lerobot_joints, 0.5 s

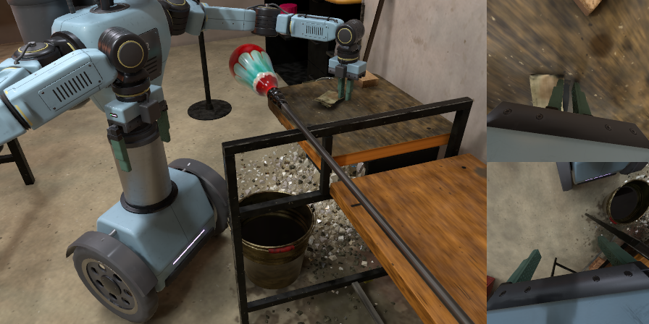R joints 89 64 -70 128 -78 105 -114, 330 -268 800, 0 0 -100, 0 100 0, 110. L joints 66 56 -64 67 76 -90 -97, 510 474 633, 0 -1 -100, 96 -27 1, 18. Torso joints 17. Camera 872 -758 1230, -44 70 -56, 86 50 -6
{"right_j1.pos": 88.8, "right_j2.pos": 63.8, "right_j3.pos": -69.5, "right_j4.pos": 128.2, "right_j5.pos": -78.2, "right_j6.pos": 105.5, "right_j7.pos": -114.2, "right_grip.pos": 100, "left_j1.pos": 66.4, "left_j2.pos": 56.0, "left_j3.pos": -64.2, "left_j4.pos": 67.3, "left_j5.pos": 76.2, "left_j6.pos": -90.1, "left_j7.pos": -97.2, "left_grip.pos": 16, "t1.pos": 17.2}

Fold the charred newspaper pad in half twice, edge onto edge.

{"right_j1.pos": 88.8, "right_j2.pos": 63.7, "right_j3.pos": -69.5, "right_j4.pos": 128.1, "right_j5.pos": -78.2, "right_j6.pos": 105.5, "right_j7.pos": -114.2, "right_grip.pos": 100, "left_j1.pos": 66.7, "left_j2.pos": 54.6, "left_j3.pos": -64.8, "left_j4.pos": 65.4, "left_j5.pos": 75.6, "left_j6.pos": -90.5, "left_j7.pos": -97.7, "left_grip.pos": 16, "t1.pos": 17.0}
